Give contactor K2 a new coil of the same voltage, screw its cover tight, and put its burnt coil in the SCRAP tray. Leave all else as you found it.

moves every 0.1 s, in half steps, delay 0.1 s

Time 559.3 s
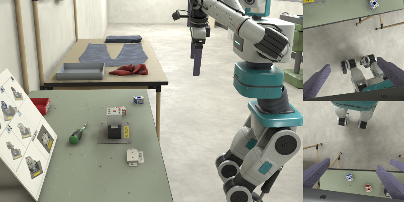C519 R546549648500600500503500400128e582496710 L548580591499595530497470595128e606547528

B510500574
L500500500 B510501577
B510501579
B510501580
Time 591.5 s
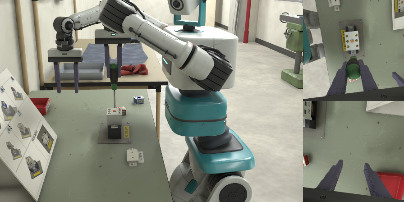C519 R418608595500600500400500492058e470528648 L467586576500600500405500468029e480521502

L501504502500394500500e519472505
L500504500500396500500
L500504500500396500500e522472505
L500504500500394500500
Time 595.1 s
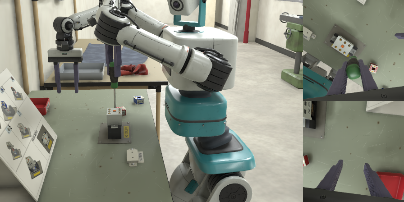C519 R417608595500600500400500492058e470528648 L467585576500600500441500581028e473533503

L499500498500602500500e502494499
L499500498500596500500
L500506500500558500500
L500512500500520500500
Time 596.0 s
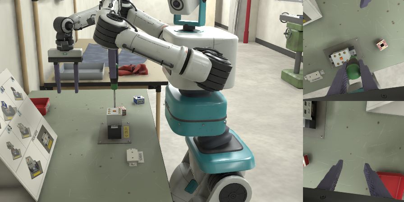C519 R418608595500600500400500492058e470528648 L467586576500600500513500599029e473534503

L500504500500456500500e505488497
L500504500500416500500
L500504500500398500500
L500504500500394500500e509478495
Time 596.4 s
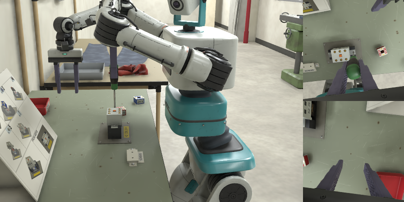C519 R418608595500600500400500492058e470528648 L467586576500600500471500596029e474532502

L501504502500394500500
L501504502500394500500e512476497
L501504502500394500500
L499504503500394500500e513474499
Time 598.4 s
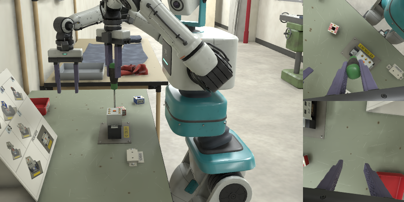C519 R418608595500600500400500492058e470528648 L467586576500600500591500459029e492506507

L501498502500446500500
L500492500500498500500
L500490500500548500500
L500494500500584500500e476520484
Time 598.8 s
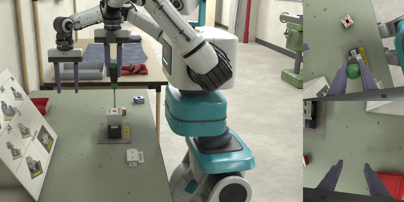C519 R418608595500600500400500492058e470528648 L467585576500600499599500486028e495504508

L498498501500600500500
L498500501500602500500e473526486
L500500500500600500500
L500500500500602500500e475526490
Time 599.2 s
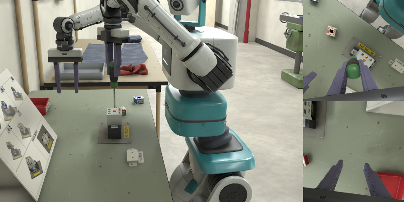C519 R418608595500600500400500492058e470528648 L467585576499600500559500419028e487511504

L500500500499602498500
L500500500499602498500e478528495
L500500500500602500500
L501500502500602500500e481526495
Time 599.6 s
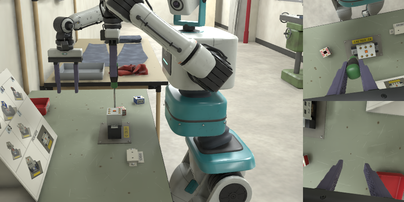C519 R417608595500600500400500492058e470528648 L466585576500600500484500401028e482517503

R500500500 L500500500500602500500
L500500500500602500500e486520497
L500500500500602500500e493514500
L501500502500602500500
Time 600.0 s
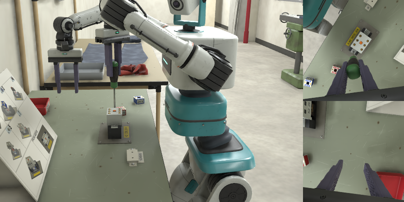C519 R417608595500600500400500492058e470528648 L467585576500600501419500441028e479522502

L503500501500602500500e487522501
L500500500500602500500
L500500500500602500500e489522502
L502500499500602500500
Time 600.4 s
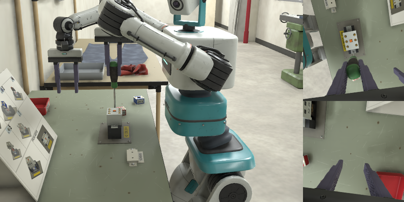C519 R418608595500600500400500492058e470528648 L467585576500600501401500516028e476527502

L500500500500602500500
L500500500500602500500e490520504
L500500500500602500500
L502500499500602500500e496512500
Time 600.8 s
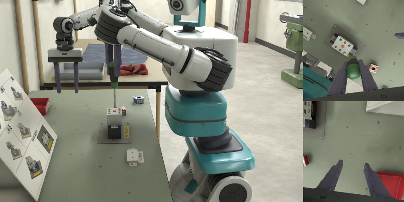C519 R417608595500600500400500492058e470528648 L467585576501600500434500575028e474531503

L501500497500602500500e502496499
L499500498500594500500
L500506500500558500500e497506499
L500512500
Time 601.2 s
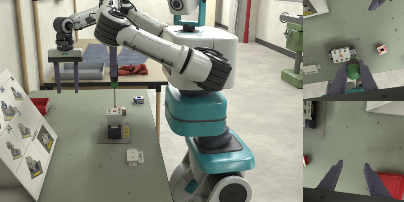C519 R418608595500600500400500492058e470528648 L467585576501600500509500600028e473533503

L500508500
L500504500500500500500
hold
hold
L500504500500456500500
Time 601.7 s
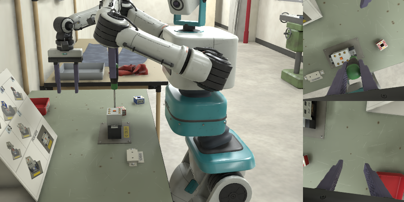C519 R418608595500600500400500492058e470528648 L467586576500600500512500599029e473533503

L500504500500412500500e507484496
L500504500500396500500
L501504502500394500500e510478496
L501504502500394500500
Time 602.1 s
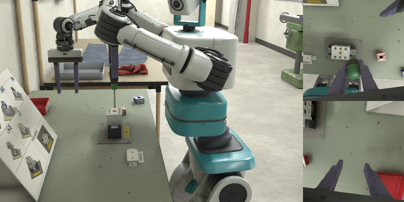C519 R418608595500600500400500492058e470528648 L467586576500600500461500592028e474531502

L501504502500394500500e511476498
L499504503500394500500
L499504503500394500500e514474500
L500504500500394500500
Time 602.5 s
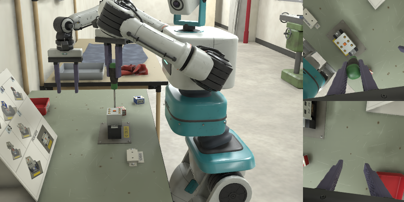C519 R418608595500600500400500492058e470528648 L467586576500600500407500537028e477525502

L500504500500394500500e516474499
L500504500500394500500
L501504502500394500500e519472505
L501504502500396500500
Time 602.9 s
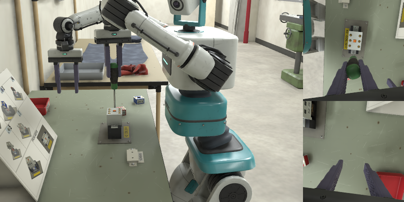C519 R418608595500600500400500492058e470528648 L467586576500600500413500450028e481518502

L501504502500396500500e523470507
L500504500500394500500
L500504500500394500500e524470509
L500504500500394500500
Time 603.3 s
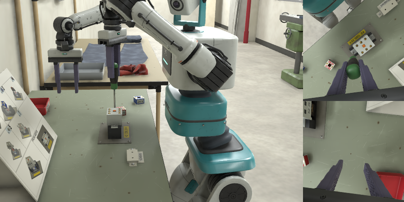C519 R418608595500600500400500492058e470528648 L467586576500600500475500403028e487511504

L501504502500394500500e529472513
L501504502500394500500e518484510
L501504502501394502500e504498502
L500504500501396502500e500500500
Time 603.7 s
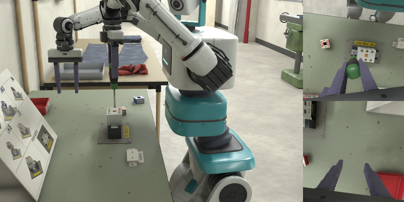C519 R418608595500600500400500492058e470528648 L467586576500600499552500415028e490508506

L500504500500396500500e499500498
L500504500500394500500
L500504500500402500500
L500498500500446500500
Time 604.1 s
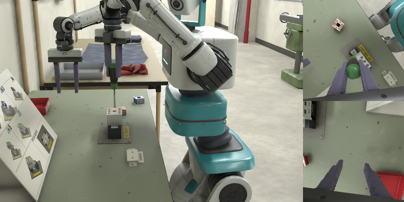C519 R418608595500600500400500492058e470528648 L467586576500600499597500477028e492506507

L500490500500498500500
L500490500500550500500e491508494
L500496500500586500500e479518489
L500500500500600500500
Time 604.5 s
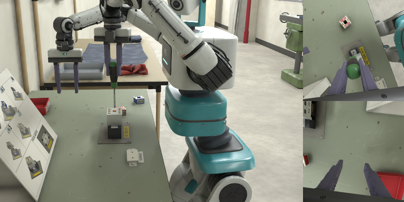C519 R418608595500600500400500492058e470528648 L467584576500600499594500465028e490508506

L500500500500602500500e474528488
L498500501500600500500
L498500501500600500500e476526491
L500500500499602498500
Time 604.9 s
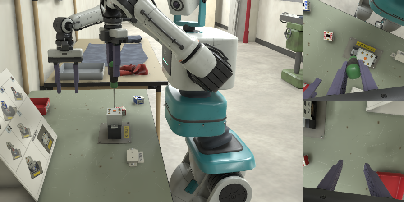C519 R418608595500600500400500492058e470528648 L467585576499600500542500409028e484514503

L500500500499602498500e480526494
L500500500500602500500
L501500502500602500500
L501500502500602500500e487522498
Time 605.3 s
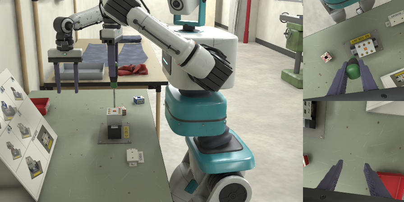C519 R418608595500600500400500492058e470528648 L467584576499600500465500406028e480520502

L500500500500602500500e493512497
L500498500500602500500
L502500499500602500500e487522501
L500502500500602500500
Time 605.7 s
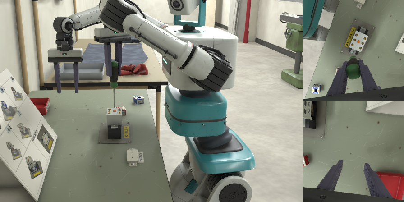C519 R418608595500600500400500492058e470528648 L467584576500600501409500458028e477525502

L501500502500602500500
L502500499500602500500e490520504
L502500499500602500500
L500498500500602500500
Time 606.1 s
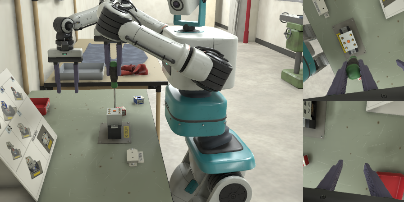C519 R417608595500600500400500492058e470528648 L467585576500600500403500525028e475529502

L500500500500602500500e491518505
L500500500500602500500e496510500
L502500499500602500500e502496499
L500500500500602500500
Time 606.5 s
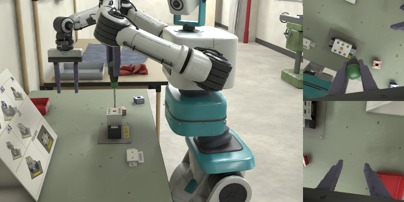C519 R417608595500600500400500492058e470528648 L467585576501600500458500591028e474532503

L499500498500594500500e500502500
L500506500500558500500e502494496
L500510500500520500500e504490495
L500510500e502494496
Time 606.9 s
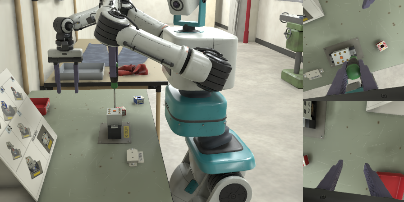C519 R418608595500600500400500492058e470528648 L467585576500600500512500599028e474532503

hold
L500504500500500500500
hold
L500504500500492500500
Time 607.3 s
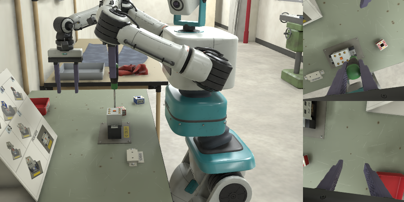C519 R418608595500600500400500492058e470528648 L467586576500600500513500599029e474531503

L500504500500456500500
L500504500500416500500e507484496
L500504500500398500500
L501504502500394500500e511476498
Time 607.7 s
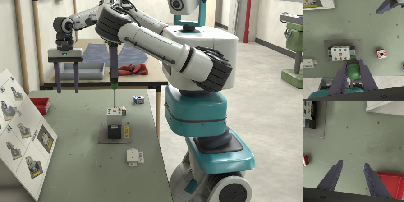C519 R418608595500600500400500492058e470528648 L467586576500600500461500592028e475528502

L501504502500394500500
L501504502500394500500e514474500
L499504503500394500500
L499504503500394500500e515474502
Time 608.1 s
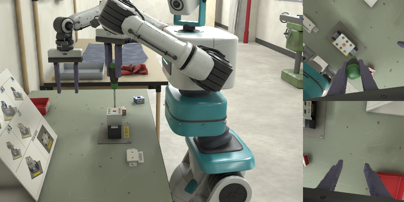C519 R418608595500600500400500492058e470528648 L467586576500600500407500537028e478523502

L501504502500394500500
L500504500500394500500e520472502
L500504500500396500500
L501504502500394500500e520472506
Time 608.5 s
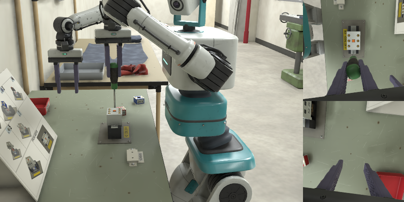C519 R418608595500600500400500492058e470528648 L467586576500600500409500459028e482517503

L501504502500394500500
L501504502500394500500e525470510
L501504502500396500500
L501504502500396500500e528472511
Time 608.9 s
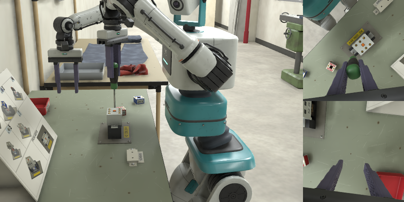C519 R418608595500600500400500492058e470528648 L467586576500600500466500406028e488510505

L500504500500394500500e516484507
L500504500500394500500e503498501
L500504500500396500500
L500504500500396500500e503498501
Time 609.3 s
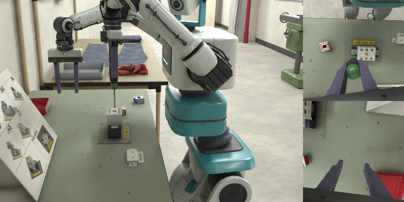C519 R418608595500600500400500492058e470528648 L466586576500600500543500410028e491507506

L503504501501394502500e496504498
L500504500500394500500
L500504500500396500500
L503504501500404500500
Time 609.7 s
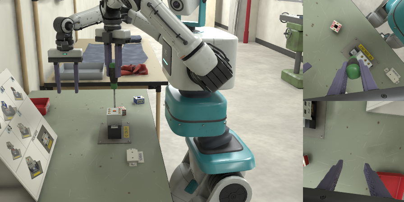C519 R418608595500600500400500492058e470528648 L467586576500600499595500468028e492506507

L503498501500448500500
L500492500500500500500
L500490500500548500500
L500494500500584500500
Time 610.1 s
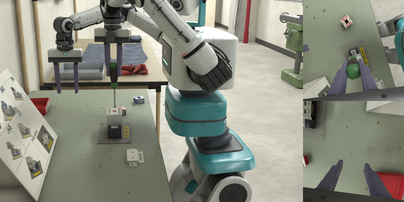C519 R417608595500600500400500492058e470528648 L467585576500600499598500481028e494505508

L500498500500600500500e471524487
L498500501499602498500
L498500501499602498500e473528491
L500500500502602499500
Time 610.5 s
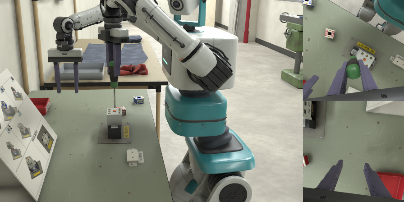C519 R417608595500600500400500492058e470528648 L467584576500600499550500414028e486512504

L500500500502602499500e478526490
L500500500500600500500
L501500502498600501500
L501500502500602500500e483526499
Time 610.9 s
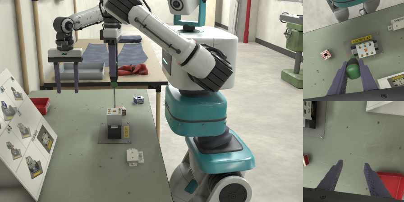C519 R418608595500600500400500492058e470528648 L467584576499600500475500403028e481518502

L500500500500602500500
L500500500500602500500e489516497
L500500500500602500500
L501500502500602500500e488520500
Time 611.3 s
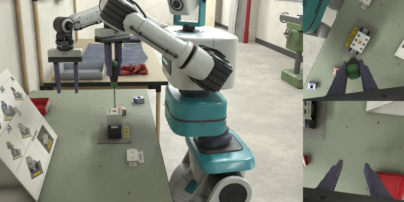C519 R418608595500600500400500492058e470528648 L467584576500600501414500449028e478523502

L500500500500602500500
L502500499500602500500e489522502
L502500499500602500500
L500500500500602500500
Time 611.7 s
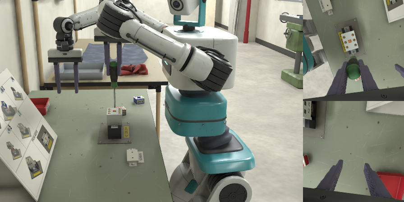C519 R418608595500600500400500492058e470528648 L467584576500600501403500525028e476528502

L500500500500602500500e490520504
L500500500500602500500
L500500500500602500500e493518504
L500500500500602500500e501498502
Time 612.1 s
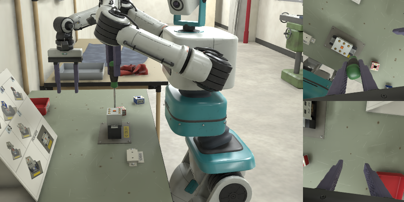C519 R418608595500600500400500492058e470528648 L467584576501600500441500581028e474532503

L500500500500602500500e502494499
L502500499500596500500
L502506499500560500500
L500512500
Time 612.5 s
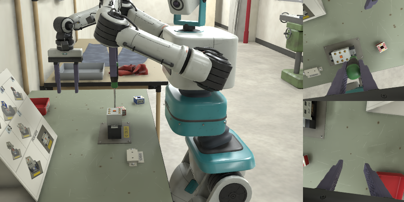C519 R417608595500600500400500492058e470528648 L467585576500600500511500599028e473534503

hold
L500504500502500499500
hold
hold
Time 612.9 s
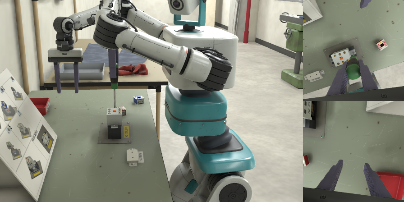C519 R418608595500600500400500492058e470528648 L467586576500600500513500599029e473534503

L500504500500456500500e505488497
L501504502500412500500
L500504500500398500500
L501504502500396500500e509478499
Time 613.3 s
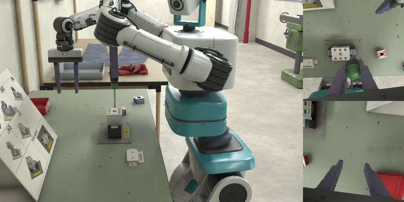C519 R418608595500600500400500492058e470528648 L467586576500600500462500593028e474532502

L499504503500394500500
L499504503500396500500e511476498
L500504500500396500500
L500504500500394500500e512476497
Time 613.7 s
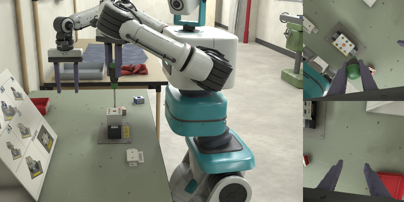C519 R418608595500600500400500492058e470528648 L467586576500600500408500538028e476526502

L500504500500396500500
L501504502500396500500e516474499
L501504502500396500500
L499504503500396500500e518472503
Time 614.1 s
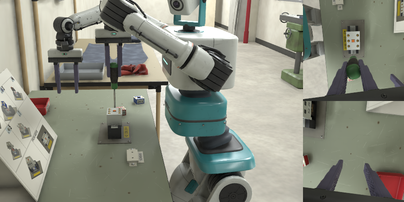C519 R418608595500600500400500492058e470528648 L467586576500600500408500462028e480521502

L498504501500396500500
L500504500500394500500e521470503
L500504500500394500500
L500504500500396500500e526470508
